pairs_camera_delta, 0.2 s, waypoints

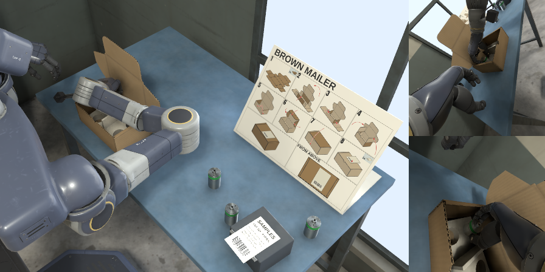R -300 -103 1447, 16 53 83, -5 -84 54, 30, tips 14 24 124, 24 71 125, 6 67 125, -10 43 56, -22 42 51. L -500 -192 1431, 20 53 82, -98 3 22, 45, tips 15 -17 125, 24 -77 125, 6 -77 126, -10 -40 66, -21 -39 60. Base. Camera 1864, 0 -67 -75

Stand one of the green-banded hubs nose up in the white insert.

R: position x=-1 y=+0 z=-1 grip=+8 thumb thumb_x=+0 thumb_y=-6 thumb_z=+0 index index_x=+0 index_y=+4 index_z=+0 middle middle_x=+0 middle_y=+5 middle_z=+0 ring ring_x=+0 ring_y=-1 ring_z=+0 little little_x=+1 little_y=-1 little_z=+1 | L: position x=+0 y=+0 z=+0 grip=+1 thumb thumb_x=+0 thumb_y=+0 thumb_z=+0 index index_x=+0 index_y=+0 index_z=+0 middle middle_x=+0 middle_y=+0 middle_z=+0 ring ring_x=+0 ring_y=+0 ring_z=+0 little little_x=+0 little_y=+0 little_z=+0 | base forward=+0 left=+0 turn_left=+0.0
